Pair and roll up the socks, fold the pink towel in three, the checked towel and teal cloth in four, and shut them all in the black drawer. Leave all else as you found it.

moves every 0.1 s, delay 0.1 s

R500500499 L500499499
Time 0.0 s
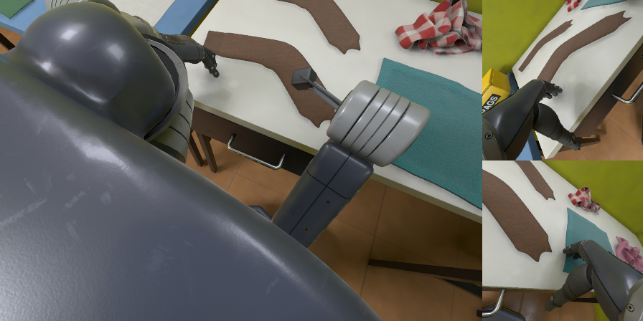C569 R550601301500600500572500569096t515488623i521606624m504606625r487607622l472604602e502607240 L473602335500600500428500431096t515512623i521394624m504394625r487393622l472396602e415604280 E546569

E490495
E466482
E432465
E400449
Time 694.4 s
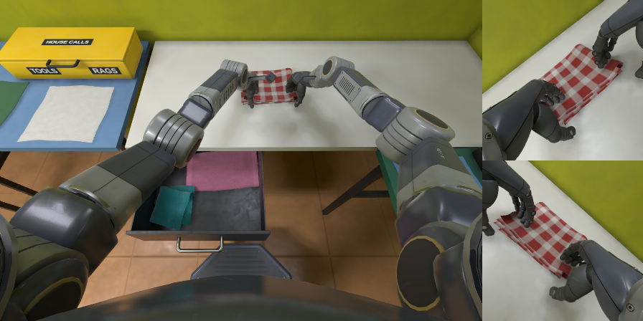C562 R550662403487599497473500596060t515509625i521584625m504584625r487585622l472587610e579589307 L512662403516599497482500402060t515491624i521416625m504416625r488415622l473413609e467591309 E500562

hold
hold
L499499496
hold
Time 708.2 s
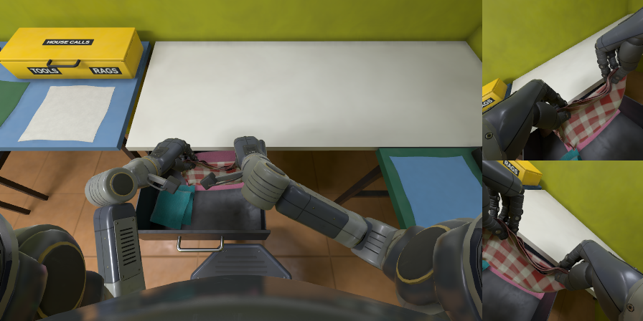C562 R500638322494598517488482598001t515537625i521553626m505553626r487548622l472549609e574627264 L465639321532593516479524405000t517461625i522446627m503446626r489453619l473451610e453627219 E500562

L500499498
hold
hold
L501499499
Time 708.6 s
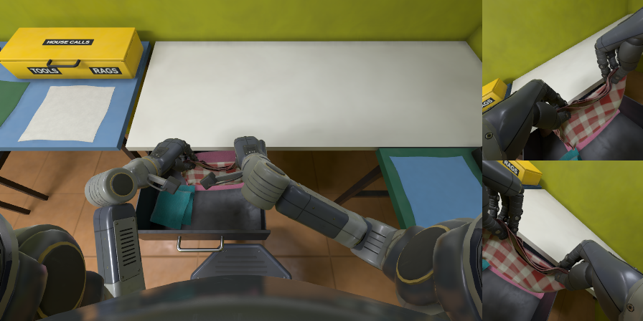C562 R500638322494598517488483598001t515537625i521553626m505553626r487548622l472549609e573627264 L465639321532593516479524405000t517461624i522446627m503446626r489453619l473451610e453627219 E500562

hold
L500499499
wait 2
R501502496 L500502497
R501506494 L500505494
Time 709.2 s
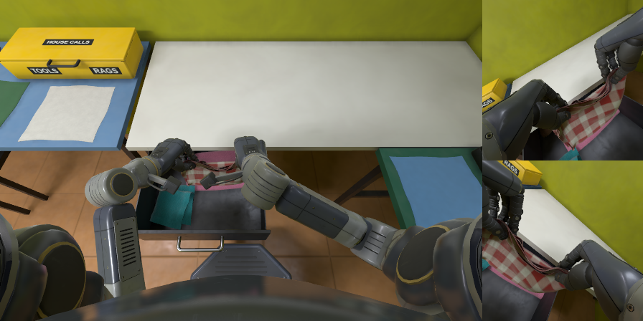C562 R500638322494598517488483598001t515537625i521553626m505553626r487548622l472549609e574627264 L465639321532593516479524405000t517461624i522446627m503446626r489453619l473451610e453626218 E500562

R501509491 L500509490
R501512488499500499500 L500513488500501501500
R500514487 L500514487499501501500
R500514488499500500500 L500514488
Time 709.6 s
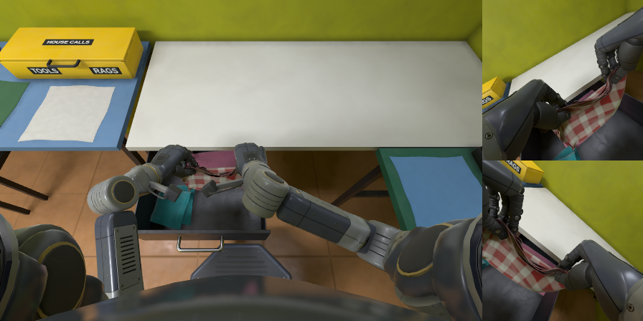C562 R500642318494598516487483598001t515537625i521553626m505553626r487548622l472549609e576626263 L465642318532594516478523405000t517461624i522446627m503446626r489453619l473451610e454624213 E500562

R501514488499500500500 L500514488499500500500e508492486
R501514487 L500514487
R500514487499500499500 L500513487
R500514488 L500513487499500501500
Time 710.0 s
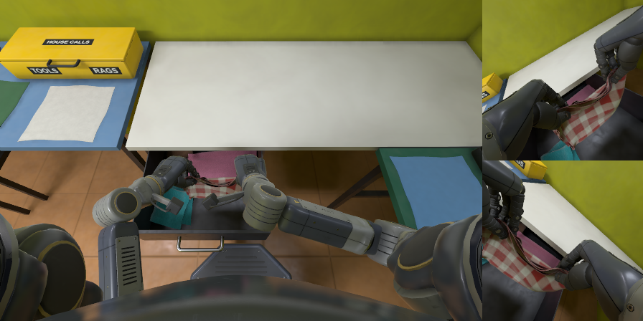C562 R500649313494599515487484598001t515537625i521553626m505553626r487548622l472549609e581624264 L465649312532594514478522405000t517461624i522446627m503446626r489453619l473451610e457620207 E500562

R500513488498500500500 L500514487
R500513487 L500514487499501500500
R500514487498500500500 L500514487498501500500
R500514487 L500513487
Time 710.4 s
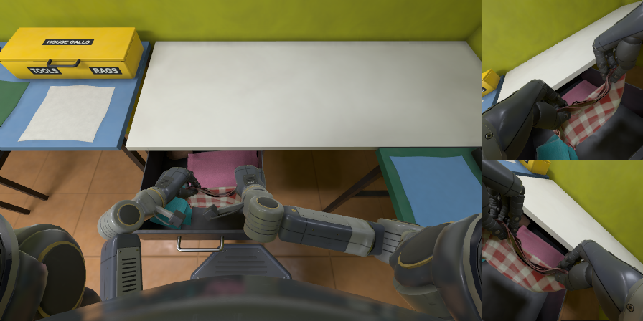C562 R500656307495599513487486598001t515537625i521553626m505553626r487548622l472549609e583622265 L465656306531594512477520405000t517461624i522446627m503446626r489453619l473451610e458616201 E500562

R500513487498500499500 L500513487499500501500
R500513487 L500514487498500501500
R500514487498500500500 L500514488
R500514488498500500500 L500514488498501501500
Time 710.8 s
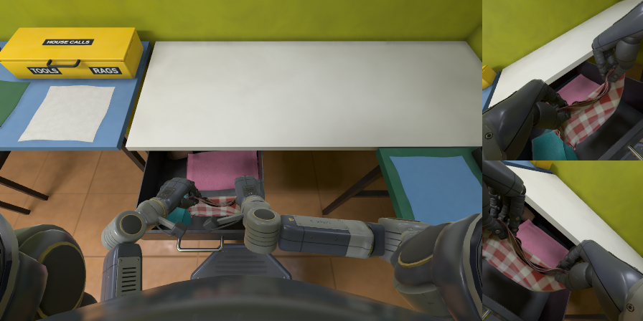C562 R500661302495599511487489599001t515537625i521553626m505553626r487548622l472549609e584622266 L465661302530595510477518404000t517461624i522446627m503446626r489453619l473451610e458613198 E500562

R500515489e501497507 L500514489
R500515489498500499500e501496512 L500515489498501500500
R500515489497499499500 L500516489
R500516490 L500516490498500501500
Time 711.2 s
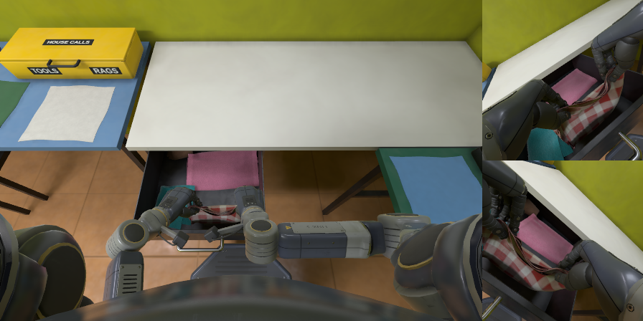C562 R500669297496600508487492599001t515537625i521553626m505553626r487548622l472549609e584621269 L465669296530595507475515404000t517461624i522446627m503446626r489453619l473451610e458611195 E500562

R500516494498500500500 L500516493498500501500
R500517498497500500500 L500516497497501501500
R500517502496500500500 L499517503497501501500
R500517506496500499500 L500517507497501501500
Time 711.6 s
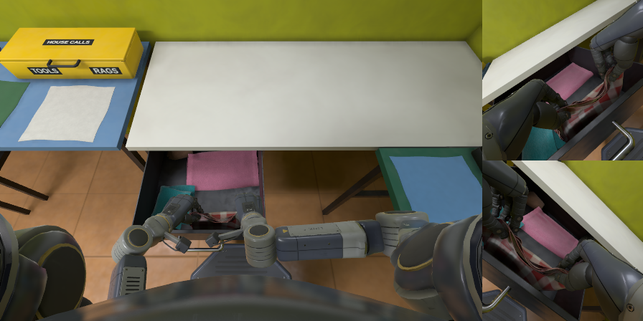C562 R500675295496600504486495599001t515537625i521553626m505553626r487548622l472549609e584621269 L465675294529596504475511404000t517461624i522446627m503446626r489453619l473451610e457611195 E500562

R500516508496500499500 L500516508496501501500
R500515509496500499500 L500515509496501502500
R500514512497500500500 L500514511497501502500
R500513513497500500500 L500513513497501501500
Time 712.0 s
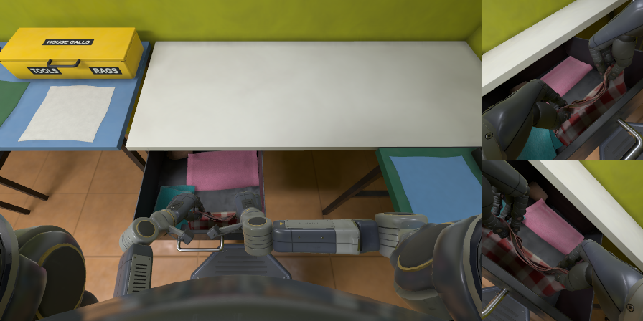C562 R500683298497600498486501599000t515537625i521553626m505553626r487548622l472549609e583621268 L465683297527596498473506404000t517461625i522446627m503446626r489453619l473451610e456616201 E500562

R500512514496500499500 L500512514497501501500
R500512514496500499500 L499512515497501501500
R500512514497500500500 L499511515496501501500
R500511514497500500500 L500511514497501501500
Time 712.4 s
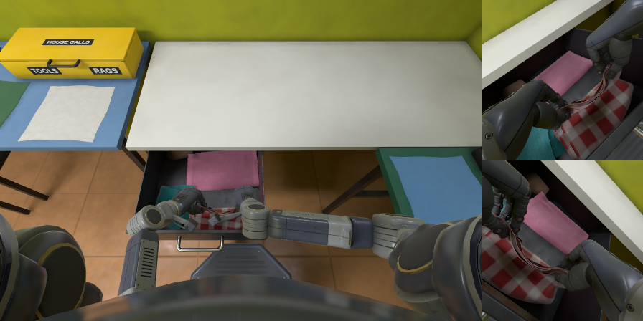C562 R500688304498600492486507599000t516537625i521553626m505553626r487548622l472549609e581623268 L465689303526596493471501404000t517461625i522446627m503446626r489453619l473451610e454622209 E500562

R500511514497500500500 L500511514497501501500
R501511514497500499500e492505494 L500511514497501501500
R501509513497500499500e491506493 L500509513498501501500
R500508511498500500500 L500508510498500501500
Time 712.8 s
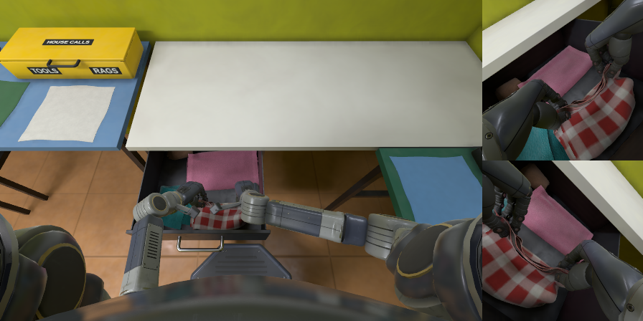C562 R500694311499599486486513598000t516537625i521553626m505553626r487548622l472549609e577625266 L465694310524596487469495405000t517461624i522446627m503446626r489453619l473451610e452627219 E500562

R500506508499500500500 L500506507
R500503505 L500503505499500501500
R500501502500500500500
L500500500
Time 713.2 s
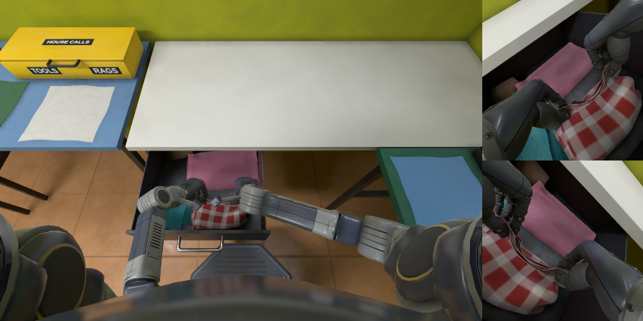C562 R500696314499599485486515598000t516537625i521553626m505553626r487548622l472549609e576625266 L465697313523596485470492405000t517461624i522446627m503446626r489453619l473451610e451628223 E500562

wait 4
L499499500
hold
hold
L500500500
hold
hold
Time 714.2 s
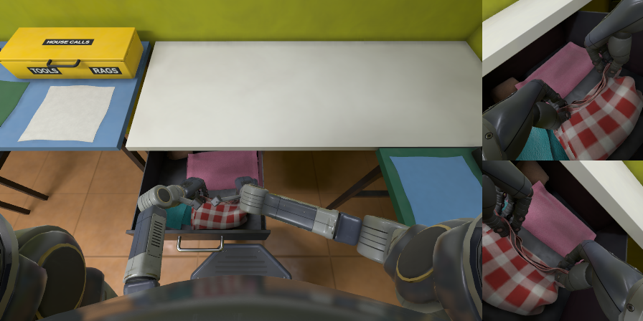C562 R500696314499599485486515598000t516537625i521553626m505553626r487548622l472549609e576625266 L465697314523596485470492405000t517461624i522446627m503446626r489453619l473451610e451629223 E500562

R501501502 L500501502
R501502506499500500500 L500502506
R500504510498500499500 L500504510499501500500
R500505512498500499500 L499505513498501501500
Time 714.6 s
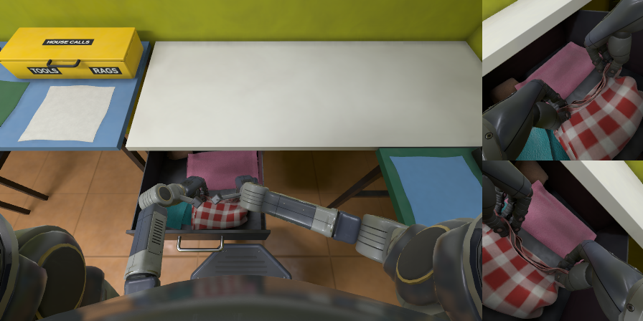C562 R500698317499599483486517598000t516537625i521553626m505553626r487548622l472549609e574625268 L465698317523596484469492405000t517461625i522446627m503446626r489453619l473451610e450630226 E500562

R500505513498500500500 L499504514498500501500
R500503515 L500503512498500501500
R500503515499499500500 L500503510
R501502514 L500503510
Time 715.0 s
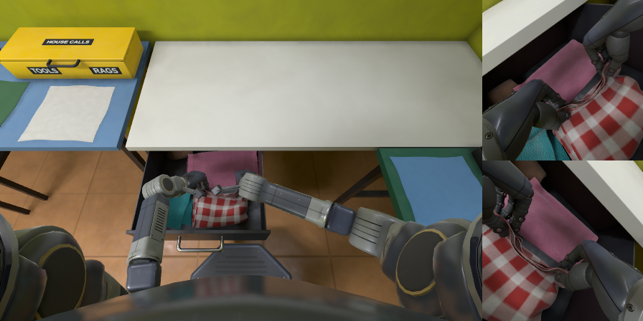C562 R500699322499598481486519597000t516537625i521553626m505553626r487548622l472549609e573625270 L465700321522596481469488406000t517461624i522446627m503446626r489453619l473451610e449631231 E500562

R501502513499500500500 L500502508499501500500
R501501511 L500501506
R500500508 L500500503
R500500505 L500500502
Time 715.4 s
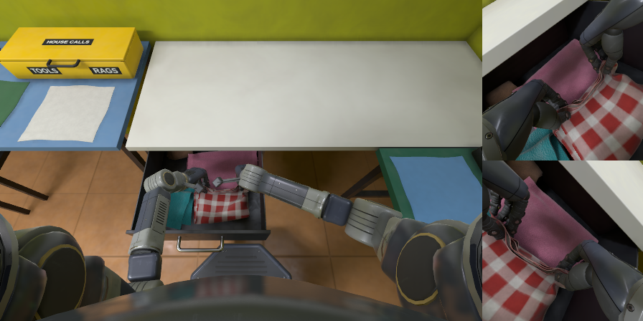C562 R500700328499598479486520597000t516537625i521553626m505553626r487548622l472549609e571623275 L465701325522596480468487406000t517461624i522446627m503446626r489453619l473451610e448632236 E500562

hold
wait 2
R500499500 Lt502465482r500499501
R500500501t503527488i499485494m499495496r500504500l499504501 L499500501t501475488i498515493m501505496r499494501l499495500
R501500503t501506496i500502498m499506498r499515501l499511501 L499500503t499496497i499499498m501494499r499487502l498489501
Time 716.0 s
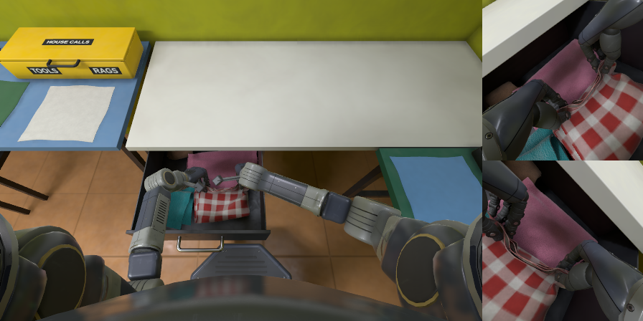C562 R500700329499598480486520597000t516537625i521553626m505553626r487548622l472549609e570623276 L465701325522596480468488406000t517461625i522446627m503446626r489453620l473451610e448632237 E500562

R501500504t499491499i499513499m499513499r500517500l499518501 L499499504t498511500i499488499m500488499r499485501l499482501
R500500504t499487500i499516500m500513500r501511499l500513500 L499499504t497515501i498485500m500488500l500485500
R500500503t499486501i499513499m500510501r501508499l501506499 L499500503t498515501i499488499r500491501l501491499
R500499502t500494500i500504499m500503500l501505499 L499500502t499506500i500496499m500497500l501496499
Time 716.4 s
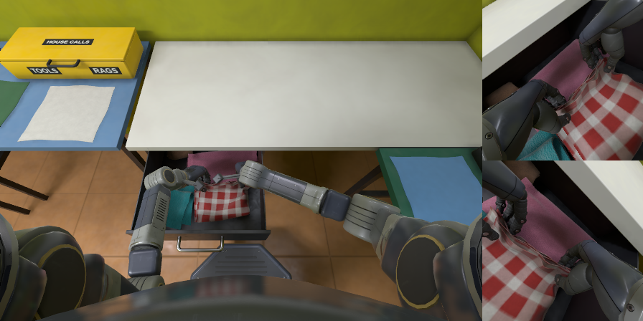C562 R500701331499598480486520597018t515531624i521564626m504564625r487563622l471565610e570623277 L465701327522596480468487406018t516468624i521436626m504435625r487438621l472434610e447632238 E500562

Rt500499500l501504499 Lt500501500i500501500r500496500
Ri500498500m500499500 L500499500i500502500
hold
hold
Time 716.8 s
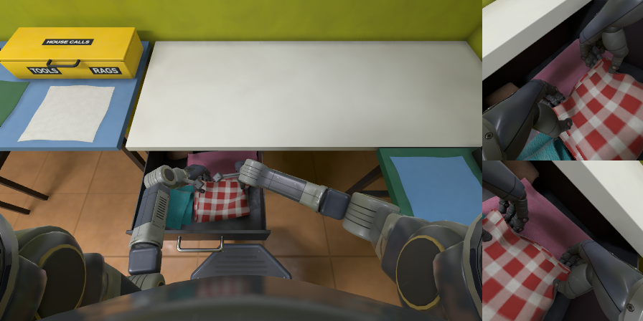C562 R500701331499598480486520597027t515526624i521568625m504568625r488568621l473570609e570623278 L464701328522596480468487406027t515474624i521433625m504432625r487432621l473430610e447632239 E500562

hold
R500498501501500500500 L500498502501500500500
R500497504502500500500 L500496504502499500500
R501494505504500500500 L500494506503499499500
R501491505505500501500e504499500 L500491506505499498500
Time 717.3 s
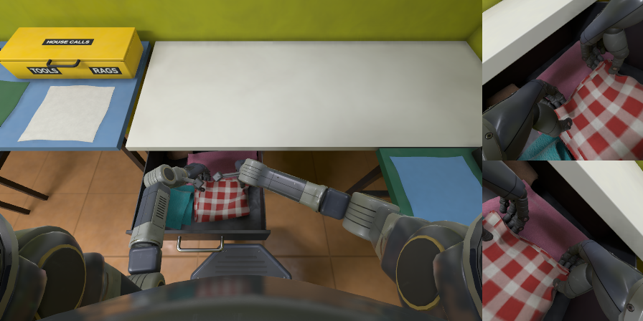C562 R500699333499598483486517598026t515526624i521567625m504567625r488568621l473570609e570622278 L465700330522596482469490406026t515474624i521433625m504432625r487432621l473430609e447632239 E500562

R500488503506500501500 L499488505506498498500
R500487502506500501500 L500487503506498499500
R500487500506500501500 L500487502506498499500
R501486500506501501500 L500486501506498498500
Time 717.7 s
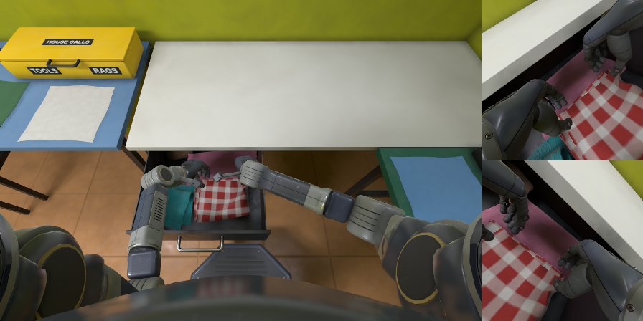C562 R500694335498600491486508599026t515526624i521567625m504567625r488568621l473570609e572623275 L465694332525597492471499404026t515474624i521433625m504432625r487432621l473430609e448632236 E500562

R500486498505501501500 L500486499505499498500
R500486498505500500500 L500486498504499499500
R500486497504500500500 L500487497503499499500
R500487496503500500500 L499487497503499499500
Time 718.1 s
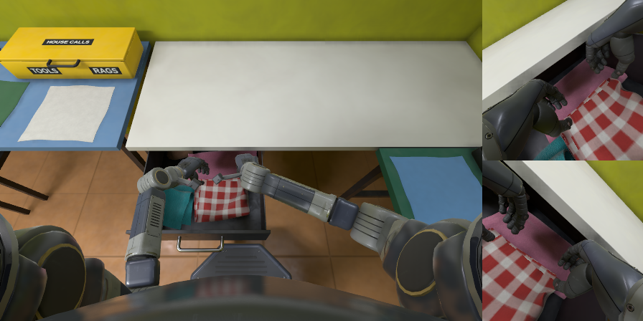C562 R500688335497600499487501599026t515526624i521567625m504567625r488568621l473570609e574624271 L465688332527596498473506404026t515474624i521433625m504432625r487432621l473430609e449631232 E500562

R500488495503500501500e505500496 L500488497503499499500
R501490495503500501500 L500490496503499499500
R501492497502500500500 L500492497
R500495497502500500500 L500495497501500499500
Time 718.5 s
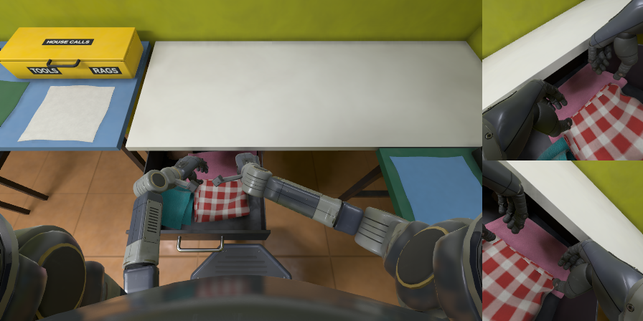C562 R500684333496600502487497599026t515526624i521567625m504567625r488568621l473570609e576624270 L464684331528596502474510404026t515474624i521433625m504432625r487432621l473430609e450630230 E500562

R500498498501500500500
R500499499 L500499499
hold
hold
R499500496 L499496499501500500500
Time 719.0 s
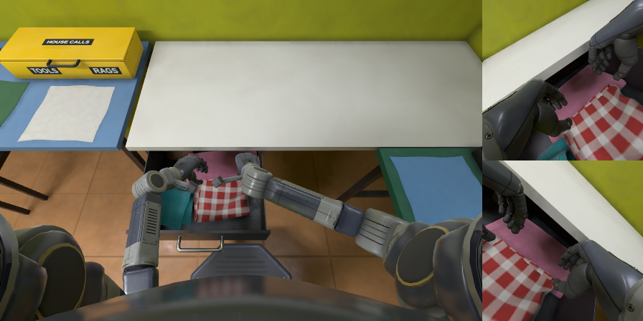C562 R500683333496600503487496599026t515526624i521567625m504567625r488568621l473570609e576624269 L464683331529596503474511404026t515474624i521433625m504432625r487432621l473430609e450630229 E500562

R499500491500500501500 L498491498502500500500
R498500485499500502500 L497486496503499501500
R498501482499500502500 L496483495503499501500
R498502481499500502500 L494481495503499500500
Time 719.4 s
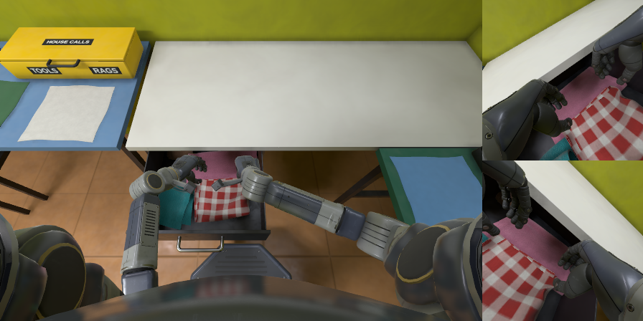C562 R499683328494600503487497599026t515526624i521567625m504567625r488568621l473570609e577625265 L463679330528596506475514404026t515474624i521433625m504432625r487432621l473430609e451629226 E500562

R498503482499500502500 L493481495503499500500
R498504484498500502500 L493482494503499500500
R499504485498500502500 L493482495504499500500
R499504485499500502500 L492483495
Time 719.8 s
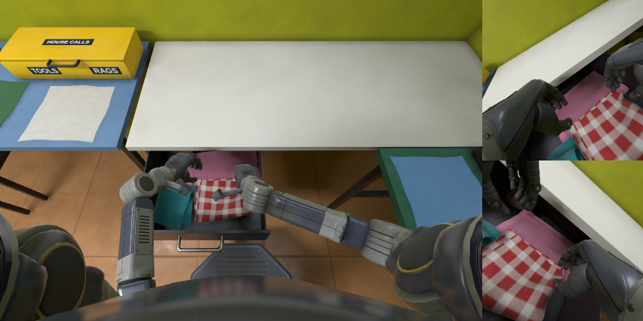C562 R498685321491600501487498599026t515526624i521567625m504567625r488568621l473570609e579625263 L460671328528595511477518405026t515474624i521433625m504432625r487432621l473430609e452628222 E500562

R499504486 L491483494501500500500
R499505486 L491483494
R499506487 L490483494
R498507487 L490483494
